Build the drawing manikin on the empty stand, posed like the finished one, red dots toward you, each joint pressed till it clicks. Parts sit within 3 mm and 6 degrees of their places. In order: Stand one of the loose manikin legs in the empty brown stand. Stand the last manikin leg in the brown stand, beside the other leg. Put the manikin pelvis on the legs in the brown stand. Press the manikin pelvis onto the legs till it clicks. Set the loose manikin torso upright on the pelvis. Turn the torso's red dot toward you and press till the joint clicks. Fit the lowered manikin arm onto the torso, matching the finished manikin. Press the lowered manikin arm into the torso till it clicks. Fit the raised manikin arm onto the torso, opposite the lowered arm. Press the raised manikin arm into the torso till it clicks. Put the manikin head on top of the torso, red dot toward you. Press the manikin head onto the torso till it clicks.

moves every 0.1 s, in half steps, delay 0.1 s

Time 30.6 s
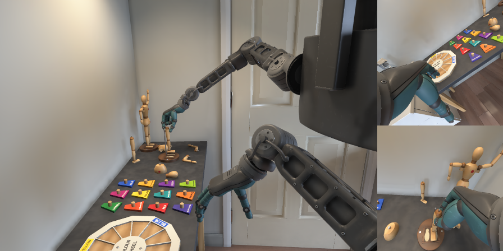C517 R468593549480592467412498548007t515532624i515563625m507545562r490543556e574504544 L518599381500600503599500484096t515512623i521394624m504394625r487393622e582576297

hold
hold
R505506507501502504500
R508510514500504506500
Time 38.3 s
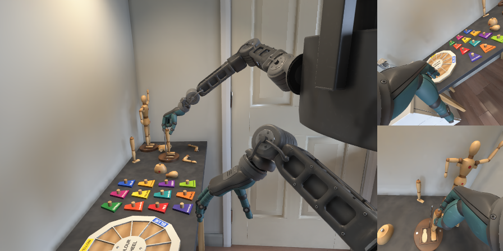C517 R468596551478592468415498552007t515531624i516562625m507545562r490543556e574505544 L518599382500600503599500484096t515512623i521394624m504394625r487393622e582576297

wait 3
Rt501506499i501495499
Rt499500500i500499500
Rt500498500i500502500
Rt500496500i500504500
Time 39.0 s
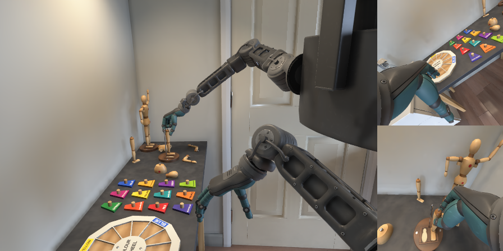C517 R468597551478592468415498552009t515530625i516563625m507545562r490543556e574506544 L518599382500600503599500484096t515512623i521394624m504394625r487393622e582576297

Rt500493500i500507500m500499503r500499502
Ri499506500m500499506r500499505
Rt500497500i499503500r500499506
Rm500500506r500499506
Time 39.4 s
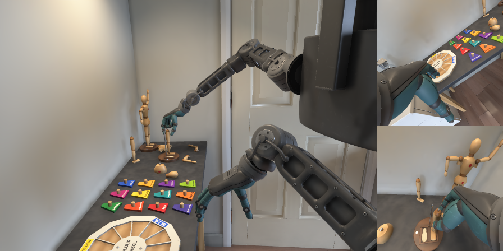C517 R468597551478592468415498552018t515524625i515570625m507544567r490542560e574506544 L518599382500600503599500484096t515512623i521394624m504394625r487393622e582576297

Rm500500506r500499505
Rr500499504
Rm500500503
hold
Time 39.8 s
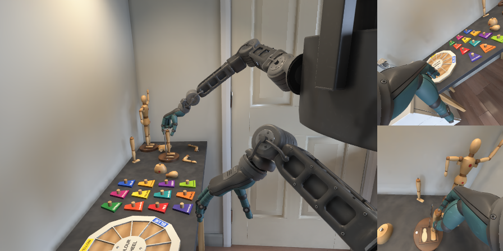C517 R468597551478592468415498552018t515524625i515570625m507544573r490540565e574506544 L518599382500600503599500484096t515512623i521394624m504394625r487393622e582576297

hold
Rm500500501
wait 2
R505476507t500497500i500503500
R509454514500502500500
R506444515500514500500
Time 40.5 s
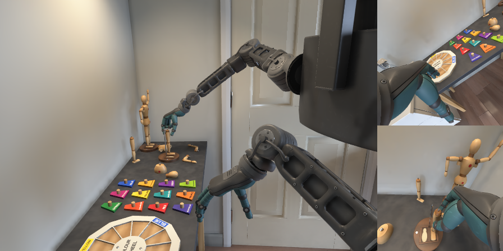C517 R469594552478592468415497552020t515523625i515571625m507544574r490540566e577504544 L518599381500600503599500484096t515512623i521394624m504394625r487393622e582576297

R495452504500524500500e494442483
R483454494500530500500e490454485
R472452489500536500500e499488496
R465454487500542500500
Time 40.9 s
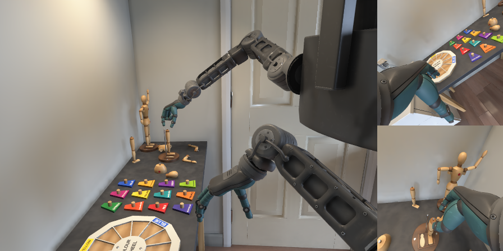C517 R467584552473592472424498565022t515521625i515573625m507544574r490540566e576496542 L517599382500600503599500484096t515512623i521394624m504394625r487393622e582576297

R458458484500542500500
R454468479500542500500
R451474478500542500500
R448482477500542500500
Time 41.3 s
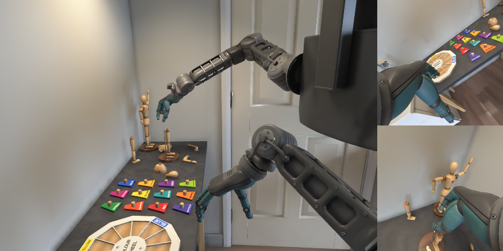C517 R458576549467592480447499585022t515521625i515573625m507544574r490540566e571502543 L518599382500600503599500484096t515512623i521394624m504394625r487393622e582576297

R446490476500542500500
R445498474500542500500
R445504474500540500500
R445510474499540498500
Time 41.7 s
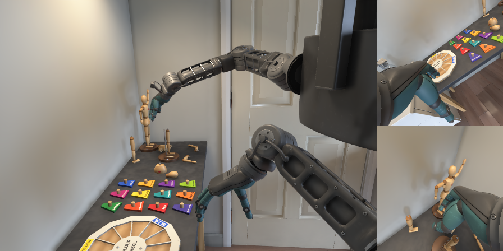C517 R447574544463592490473500596022t515521625i515573625m507544574r490540566e558518542 L518599382500600503599500484096t515512623i521394624m504394625r487393622e582576297

R448516475499542498500
R450524474500542500500
R454532475502542499500
R457538478502540499500
